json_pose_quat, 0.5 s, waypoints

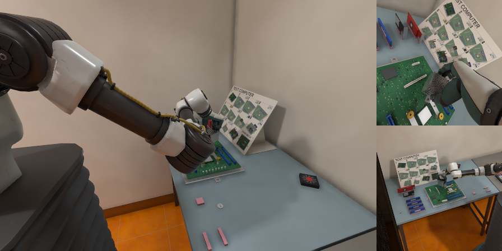R 439 -563 127, -1 0 -100, 61 -79 0, 49, tips 15 14 124, 23 79 125, 6 79 125, -10 43 56, -22 42 51. Base. Camera -299 -382 510, 91 -9 -41, -12 -99 -6
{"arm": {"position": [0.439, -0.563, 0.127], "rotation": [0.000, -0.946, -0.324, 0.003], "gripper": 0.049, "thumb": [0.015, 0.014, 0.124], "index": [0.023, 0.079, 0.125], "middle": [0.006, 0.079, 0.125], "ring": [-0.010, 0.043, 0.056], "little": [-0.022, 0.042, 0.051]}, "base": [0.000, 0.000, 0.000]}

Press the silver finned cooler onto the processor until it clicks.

{"arm": {"position": [0.436, -0.567, 0.126], "rotation": [0.002, -0.946, -0.324, 0.000], "gripper": 0.034, "thumb": [0.019, 0.060, 0.108], "index": [0.021, 0.054, 0.120], "middle": [0.005, 0.054, 0.117], "little": [-0.021, 0.041, 0.051]}, "base": [0.000, 0.000, 0.001]}
